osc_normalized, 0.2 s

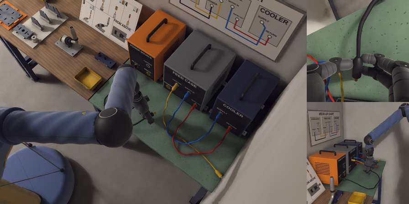R 424 -765 863, -7 -30 -95, 67 69 -27, 15, tips 0 -21 158, 15 15 159, -15 18 160. Base. Camera -155 -974 2281, 43 13 -90, 28 -96 -1

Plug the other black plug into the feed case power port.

[0.062, 0.022, 0.035, -0.090, 0.089, 0.157, 1.00, 0.000, 0.000, 0.000, 0.000, 0.000, 0.000, 0.000, 0.000, 0.000, 0.000, 0.000, 0.000]
